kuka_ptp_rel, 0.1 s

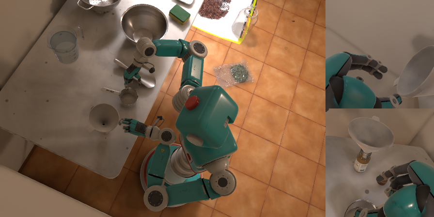R joints 115 131 -91 125 116 -74 1, 191 -304 188, -5 46 -89, 100 5 -4, 26, tips 10 6 82, 10 55 83, 4 28 49, -7 27 44, -14 25 39. L joints 77 -2 -88 126 -5 -91 74, 274 -160 209, 55 -40 -73, -56 48 -68, 28, tips 10 -12 82, 16 -50 82, 4 -50 83, -7 -27 43, -14 -25 40. Torso joints 280. Camera 392 133 1235, -25 -28 -93, -92 36 14

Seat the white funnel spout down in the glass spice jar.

R: PTP_REL {A1 0.03, A2 0.14, A3 0.35, A4 -0.14, A5 0.22, A6 -0.43, A7 -0.11}
R: GRIP(26.2)
L: PTP_REL {A1 1.03, A2 -0.16, A3 0.13, A4 0.81, A5 0.89, A6 -1.05, A7 0.54}
